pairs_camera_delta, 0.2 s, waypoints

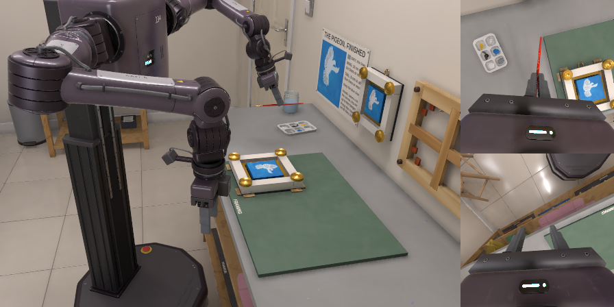R -46 147 896, -1 88 47, 21 -46 86, 52. L 181 -188 1471, 41 83 39, -13 47 -87, 3. Base. Camera 725, 1 -88 -47

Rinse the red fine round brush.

R: position x=+0 y=+0 z=+0 | L: position x=+0 y=+0 z=+0 rotation rx=+0.1 ry=+0.0 rz=+0.0 grip=-3 | base forward=+0 left=+0 turn_left=+0.0
